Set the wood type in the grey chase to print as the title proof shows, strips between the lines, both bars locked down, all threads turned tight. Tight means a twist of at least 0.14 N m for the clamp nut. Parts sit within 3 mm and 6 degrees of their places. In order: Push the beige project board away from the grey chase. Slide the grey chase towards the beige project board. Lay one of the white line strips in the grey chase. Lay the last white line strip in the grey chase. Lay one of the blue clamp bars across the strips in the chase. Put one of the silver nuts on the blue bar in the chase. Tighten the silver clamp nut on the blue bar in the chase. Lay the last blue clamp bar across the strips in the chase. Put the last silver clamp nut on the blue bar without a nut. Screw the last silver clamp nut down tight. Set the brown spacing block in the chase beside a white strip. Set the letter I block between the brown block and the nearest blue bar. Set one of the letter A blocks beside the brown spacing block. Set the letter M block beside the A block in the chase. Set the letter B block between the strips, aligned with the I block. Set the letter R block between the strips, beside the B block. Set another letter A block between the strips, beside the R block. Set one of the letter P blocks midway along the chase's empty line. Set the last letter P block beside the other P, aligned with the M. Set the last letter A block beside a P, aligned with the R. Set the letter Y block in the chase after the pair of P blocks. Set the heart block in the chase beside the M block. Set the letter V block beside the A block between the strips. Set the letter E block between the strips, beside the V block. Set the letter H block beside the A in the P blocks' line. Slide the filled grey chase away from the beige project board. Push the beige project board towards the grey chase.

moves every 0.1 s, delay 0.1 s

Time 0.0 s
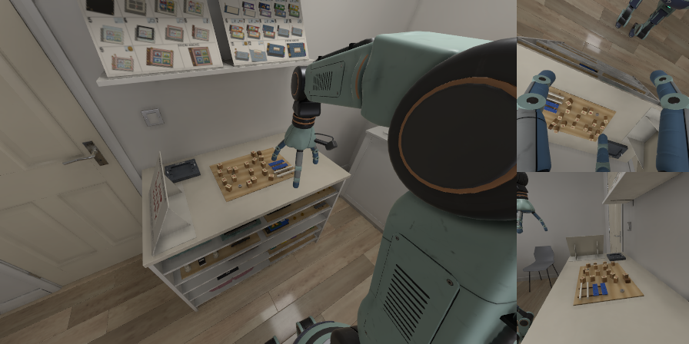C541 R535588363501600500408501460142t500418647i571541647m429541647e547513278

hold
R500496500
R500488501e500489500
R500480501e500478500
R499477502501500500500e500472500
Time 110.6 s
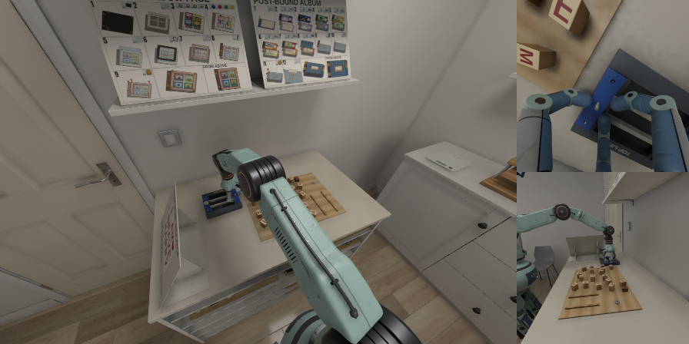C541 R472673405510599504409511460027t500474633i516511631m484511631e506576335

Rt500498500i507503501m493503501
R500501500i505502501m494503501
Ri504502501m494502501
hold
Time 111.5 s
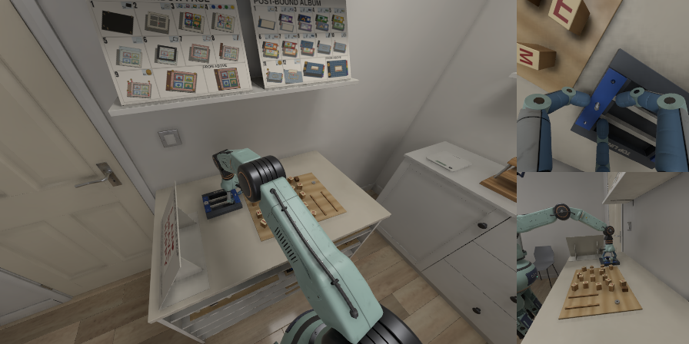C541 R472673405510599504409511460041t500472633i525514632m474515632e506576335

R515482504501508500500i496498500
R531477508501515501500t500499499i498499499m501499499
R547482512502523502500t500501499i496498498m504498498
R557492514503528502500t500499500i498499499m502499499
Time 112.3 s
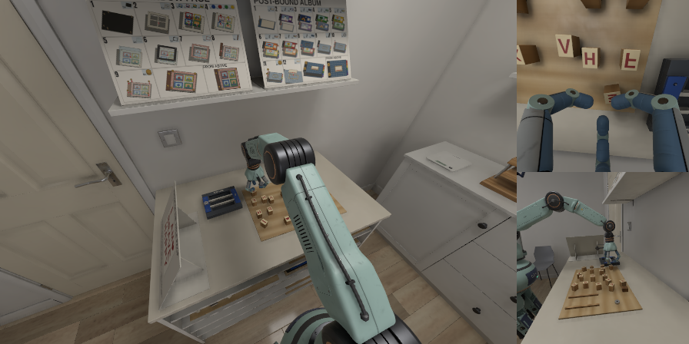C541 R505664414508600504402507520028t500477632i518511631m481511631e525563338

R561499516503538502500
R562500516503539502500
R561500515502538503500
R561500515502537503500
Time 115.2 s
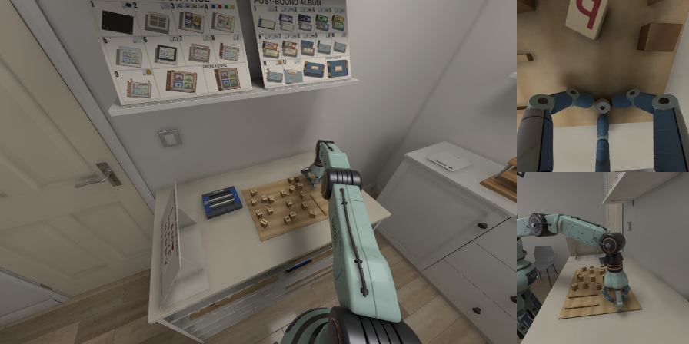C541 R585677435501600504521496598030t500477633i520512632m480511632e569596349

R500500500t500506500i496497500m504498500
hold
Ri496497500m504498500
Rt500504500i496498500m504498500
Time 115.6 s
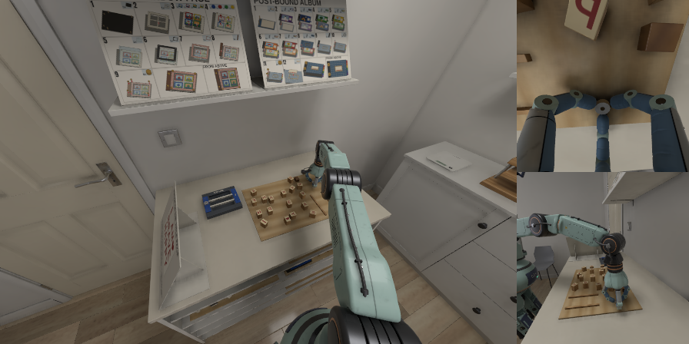C541 R585677435501600504521496598022t500482633i517510633m483510633e569596349

Rt500504500i496498500m504498500
Ri496498500m504497500
Rt500500499i499499499m501499499
Rt500502498i496498497m504498497
Rt500504496i493496495m507496495
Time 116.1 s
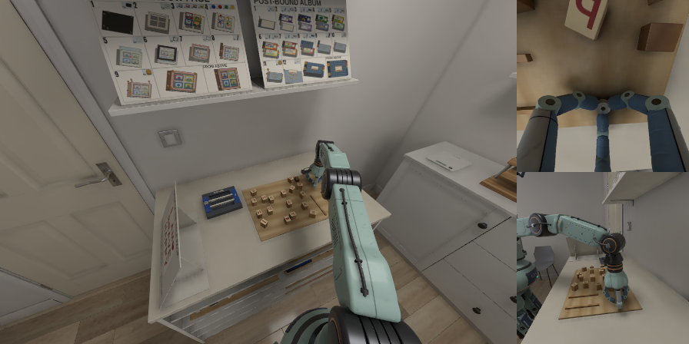C541 R586677435501600504521496598017t500484633i515508633m485508633e569596349

Ri493496495m507496495
hold
hold
R500495500500499501500
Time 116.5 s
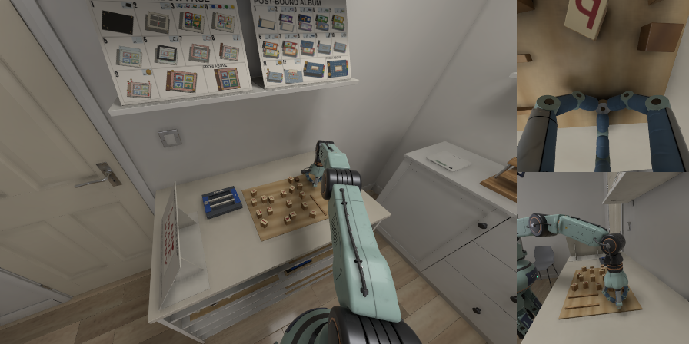C541 R585677435501600504521496598015t500484632i514508632m486508632e569596349

R499487500500496500500
R491474498500485499500
R479465495499473499500
R461470490499463499500
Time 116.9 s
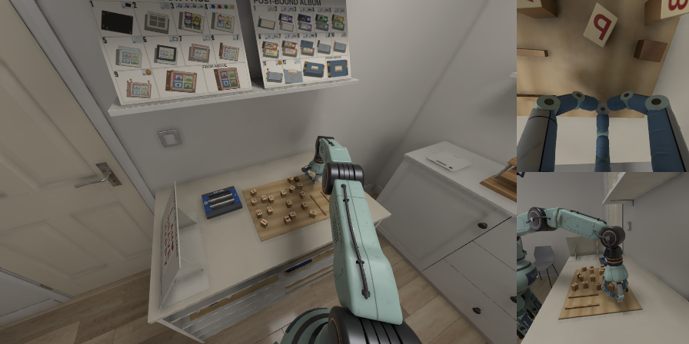C541 R582669434501600504505496600015t500484632i514507632m486508632e567590348

R446482486499455499500
R442492485499451498500
R443497486499449498500
R446499486499448499500
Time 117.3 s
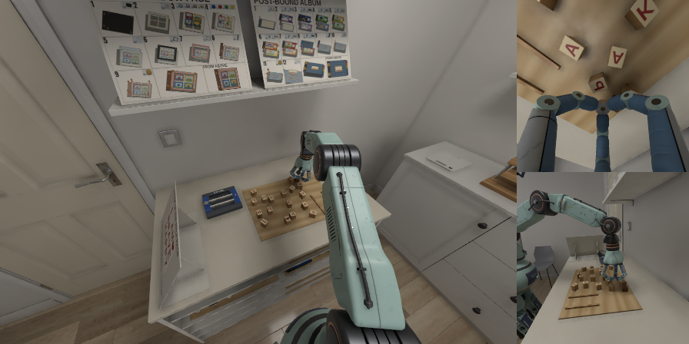C541 R560662428501600503440498580015t500484632i514507632m486508632e556571345

R447500486499448499500
R449500487499449499500
R449500487499448499500
R449499488499448500500
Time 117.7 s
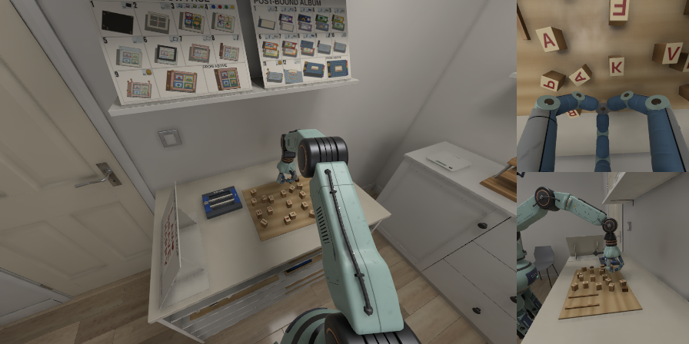C541 R537662422501600502401501513015t500484632i514507632m486508632e544564342

R450500487499449500500
R450500487499449500500
R448500487499448500500
R446500487500448500500
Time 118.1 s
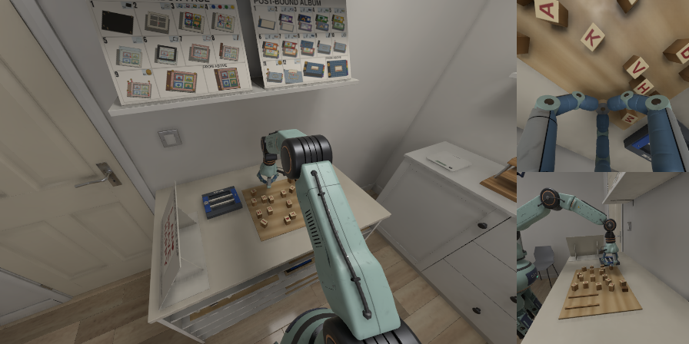C541 R511662415500600501428501431015t500484632i514507632m486508632e530562339

R444500486500448500500
R441500485499451500500
R441502485499454500500
R447507486500461501500
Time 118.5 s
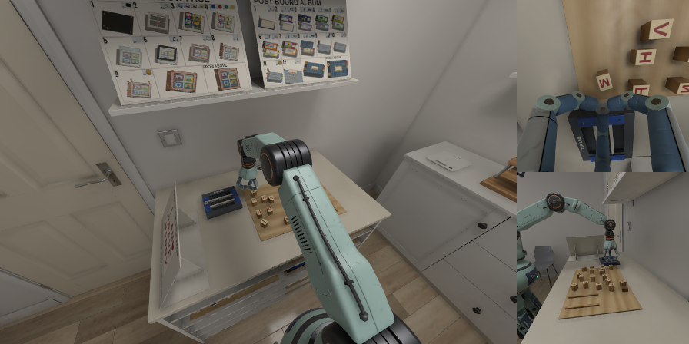C541 R489662410501600500487500401015t500484632i514507632m486508632e521564337

R459510490500472501500
R477511494500484501500
R493510498500494501500
R500506500
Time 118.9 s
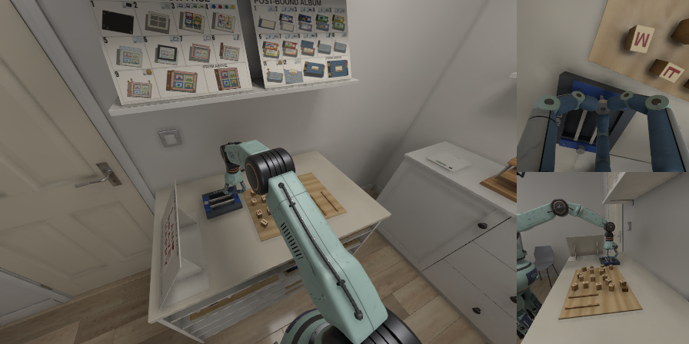C541 R474666406500600500523500403015t500484632i514507632m486508632e512570335

hold
R500500500
hold
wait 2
R500502501
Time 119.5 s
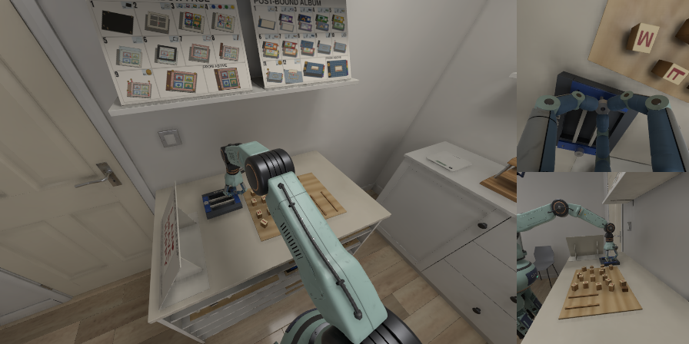C541 R474667406500600499524500403015t500484632i514507632m486508632e511571335

R499505501501500499500i494495496m505497497
R499505500
R499504500
R500504500
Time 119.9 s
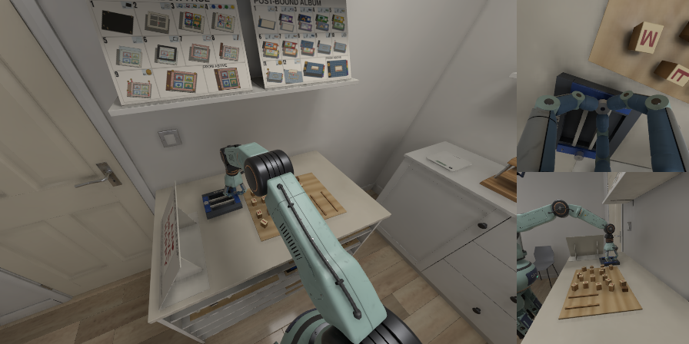C541 R474669406501600500524500403016t500484632i514507632m486507632e511571336

R501504500t500503498i496498497m503499498
R501504500
R500504500
Rm504498498
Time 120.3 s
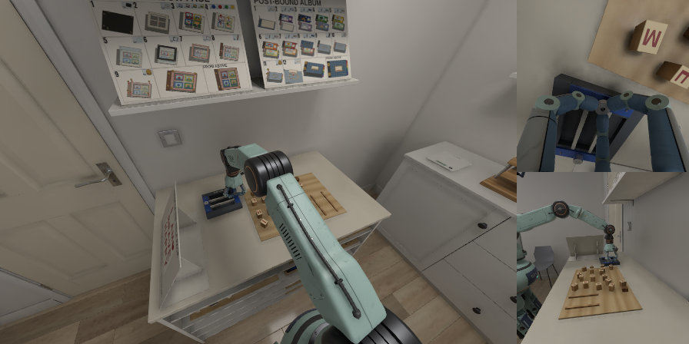C541 R474671406501600500524500403016t500484632i514507631m486508632e511572336

hold
Ri496497498m505497498
Rt500504498i495497497
R501500500500504500500t500505497i493496496m507496496
R501500500500524500500t500507496i491495495m509495494
R500501500500546501500
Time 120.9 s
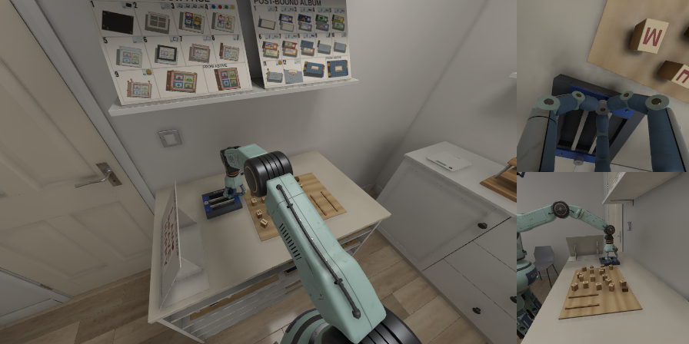C541 R474671406501600500521500402016t500484632i514507631m486508632e511573336

R500501500500556501500
R500501500500559500500m509495494
R500501500499558500500
R500501500499559500500
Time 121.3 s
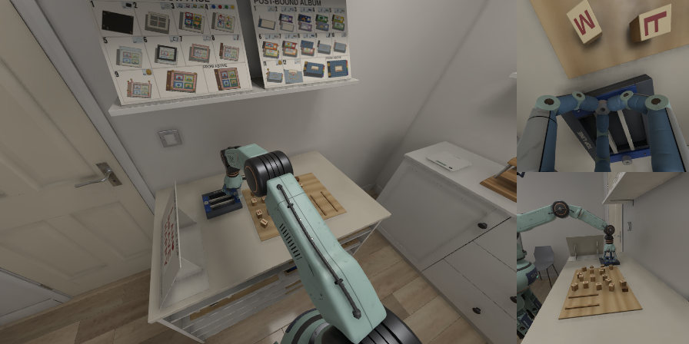C541 R474671406500600501446501416015t500484632i514507631m486508631e511572336

R500501500500559500500
R500500500500558500500
R500500501500559501500
R500501501500559501500
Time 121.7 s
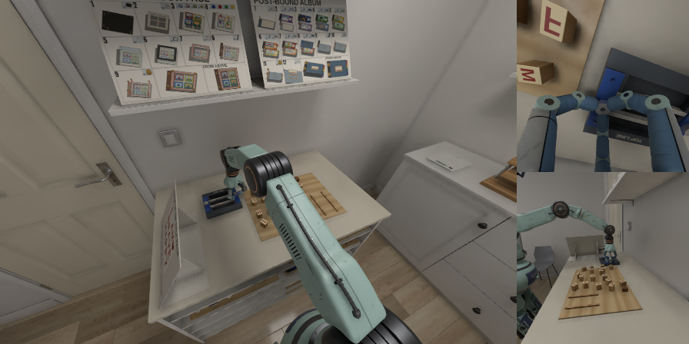C541 R474671406501600500401501490015t500484632i514507631m486508631e511573336

R500500501500558500500
R500500501500558500500
R500501501500559500500
R500500501500559501500
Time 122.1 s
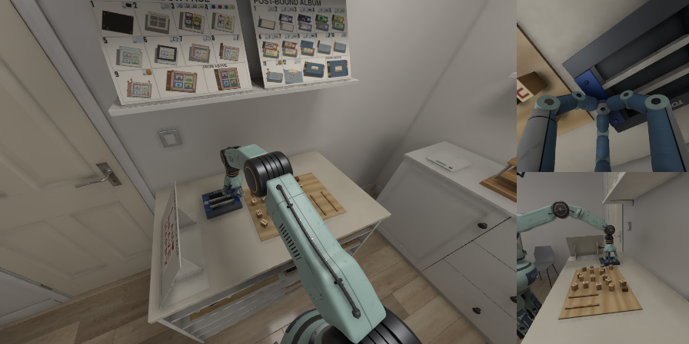C541 R474671406501600501429500571015t500484632i514506631m487508631e511573336

R500500501500559501500
R501500502499558500500
R501500501499558500500
R501500501500559500500
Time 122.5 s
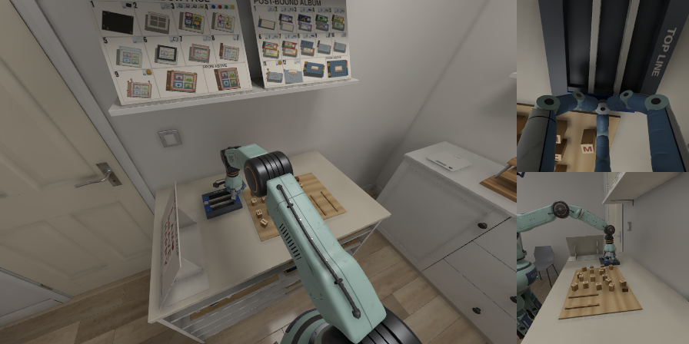C541 R474671406500600500522500598015t500484632i514506631m487507631e511573336

R501500501500559500500
R501500501500559500500
R501500501500559500500
R501500501500558500500
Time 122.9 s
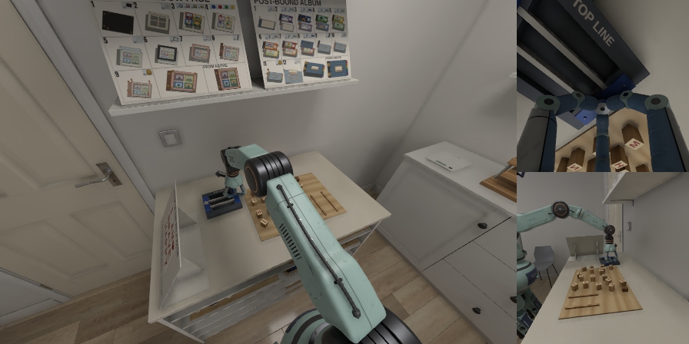C541 R474671406500600500590500543015t500484632i514506631m487507631e511573336

R501500500500558500500
R501500500500559500500t500506496i493497496m506496496
R501500500500559500500t500502499i497499499m502499499
R501500500500550500500t500499500i501500500m499501500
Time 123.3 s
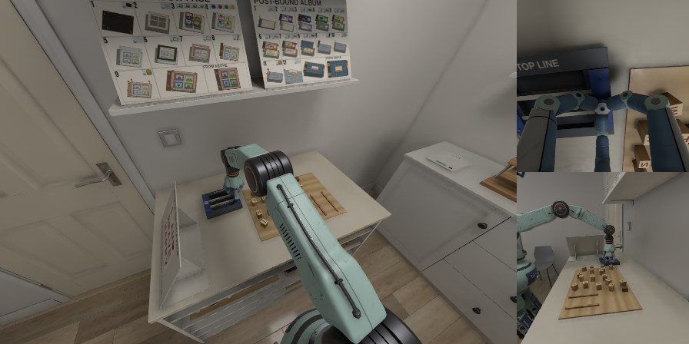C541 R474671406500600500595500467015t500484632i514506631m486507631e511572336

R501500500500511500500t500497500i503501500m498502500
R501501501500468500500
R501501501500449500500i502501500
R501500501500445500500
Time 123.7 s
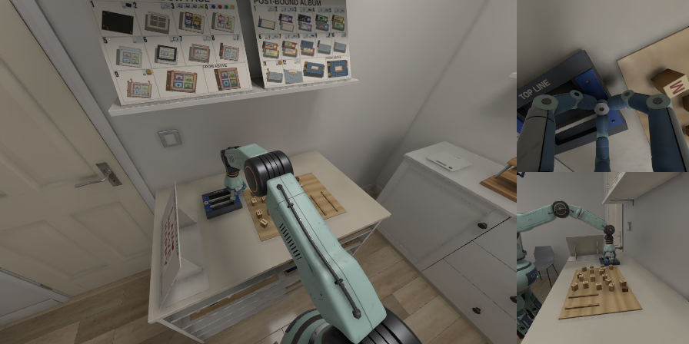C541 R474671406500600501587500451020t500481632i516507632m484508632e511572336

R500499500500445500500
R500500500500446500500
R500500501500446500500
R500500501500446500500
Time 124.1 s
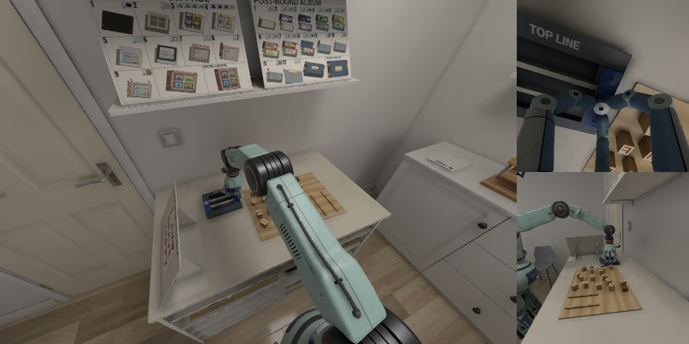C541 R474671406500600500595500532021t500480632i517507632m484509632e511573336

R499500500500445500500
R499500500500444500500
R500500501500445500500
R500500500500446500500i500501500m499500500
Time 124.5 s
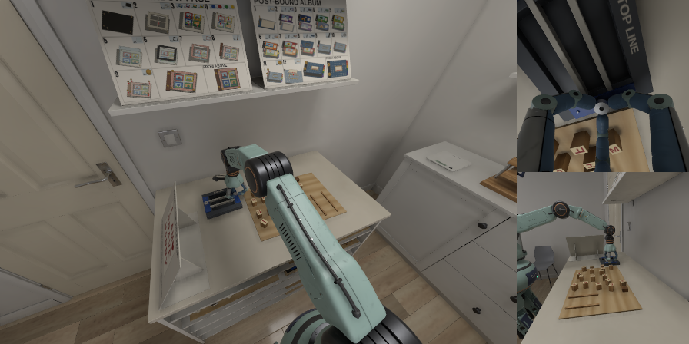C541 R474671406500600500539500592021t500480632i517508632m484509632e511573336

R499500500501446500500
R499500500501446500500
R499500500500445500500i501501500m499501500
R499500500500445500500i501501501m500501501
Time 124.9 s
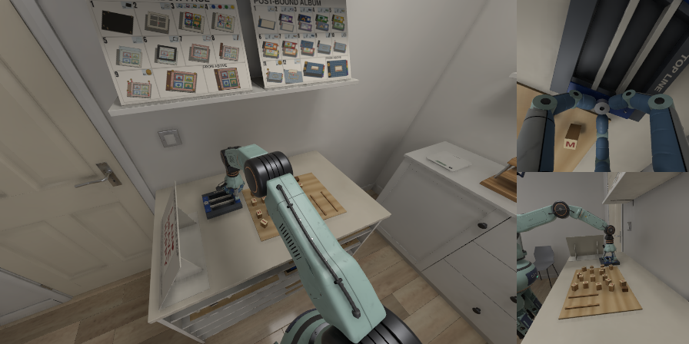C541 R474671406500600501449500586022t500480632i517508632m483509632e511573336

R500500500500446500500m500501501
R500500499500446499500
R500500499500446499500i500501500
R500500499500446500500
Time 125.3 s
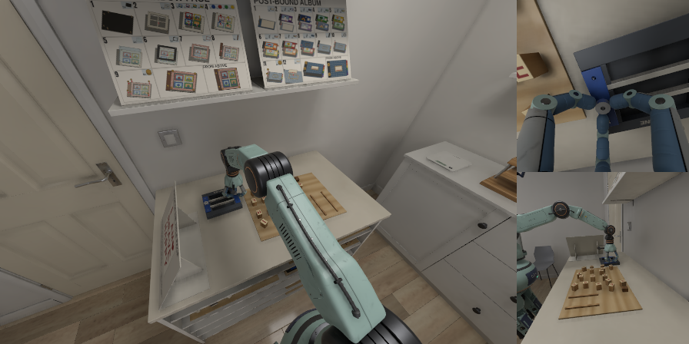C541 R474671406500600500405500530023t500480632i518509633m483510632e511573336

R500500499500445500500
R500500499500446500500
R500500499501445500500
R500500500501446500500
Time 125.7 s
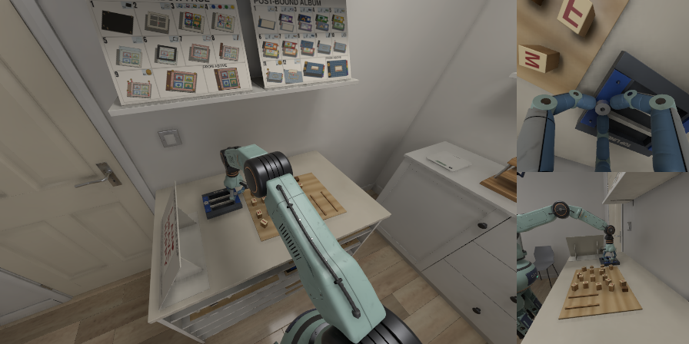C541 R474671406500600500414500450023t500480632i517510632m483510633e511573336

R500500500500445500500
R501500500500445500500t500505500i496498500m504498500
R501500500500445500500
R501500500500449500500i496498500m504497500
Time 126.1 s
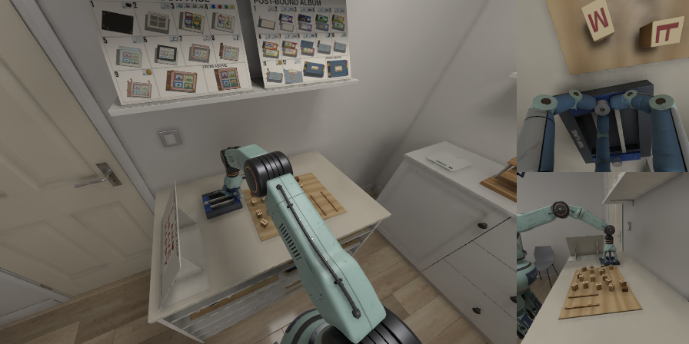C541 R474671406500600500479500402022t500481632i517510632m484510633e511573336

R501500499500468500500t500498500i496497500m500500499
Rt500500499i499499500m502500499
R500500500t500504497i496497497m506498496
Rt500508496i494496495m509495495
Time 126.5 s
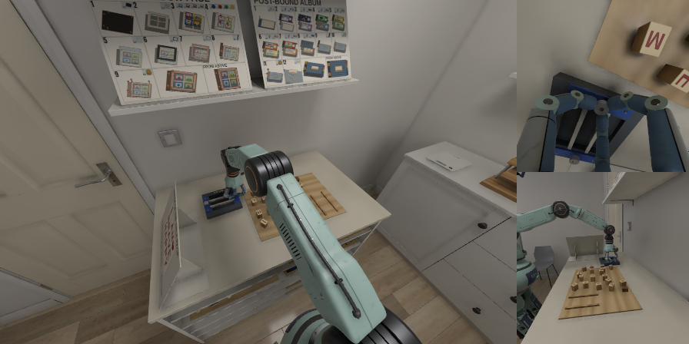C541 R474671406500600500528500404018t500482633i513508633m485508633e511572336

R500500500500504500500m508495495
R500500500500523500500t500506497
R499500500500544500500
R499500500500553500500i494496495m506494495
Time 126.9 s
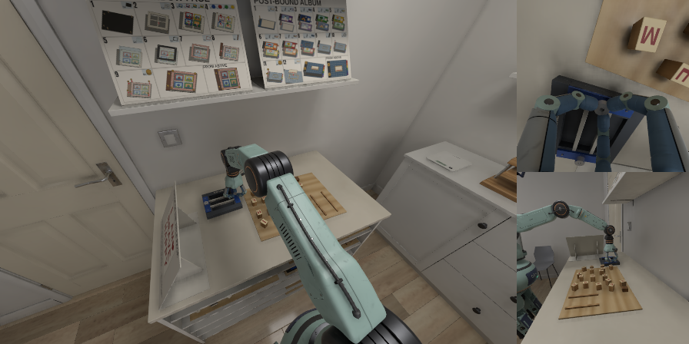C541 R474671406500600500503500400015t500484632i513508632m487509632e511573336

R499500500500555500500t500507496i493495495m507493495
R499500501500555500500i491494494m508492494
R500500501500554500500t500508495i491494493
R500499501500554500500
